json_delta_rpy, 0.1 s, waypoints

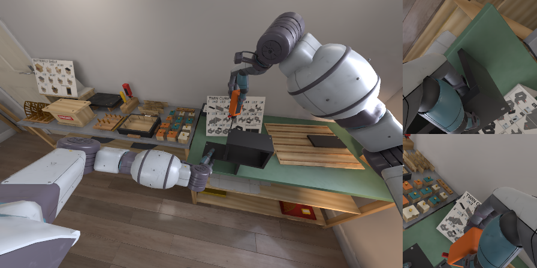R 651 -43 467, 0 2 -100, 94 35 1, 35, tips 13 28 152, 31 81 154, 7 87 154. L 604 34 122, 96 -27 0, 0 0 100, 10, tips 20 -37 155, 29 -67 154, 6 -68 154. Base. Camera 126 14 756, 70 12 -71, 17 -99 0

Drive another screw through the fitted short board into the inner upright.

{"right": {"position": {"x": 0.5, "y": -0.2, "z": -14.6}, "rotation": {"roll": -0.8, "pitch": 0.6, "yaw": -0.6}, "grip": 0.18, "thumb": {"thumb_x": 12.8, "thumb_y": 41.5, "thumb_z": -13.8}, "index": {"index_x": -1.5, "index_y": -26.3, "index_z": -9.7}, "middle": {"middle_x": 0.1, "middle_y": -15.5, "middle_z": -5.0}}, "left": {"position": {"x": 0.2, "y": 0.8, "z": -0.5}, "rotation": {"roll": 0.2, "pitch": 0.0, "yaw": -0.3}, "grip": 0.00, "thumb": {"thumb_x": 1.5, "thumb_y": -18.6, "thumb_z": -5.0}, "index": {"index_x": -0.1, "index_y": 9.6, "index_z": -3.7}, "middle": {"middle_x": 0.5, "middle_y": 6.4, "middle_z": -3.0}}, "base": {"forward": 0.0, "left": 0.2, "turn_left": 0.0}}
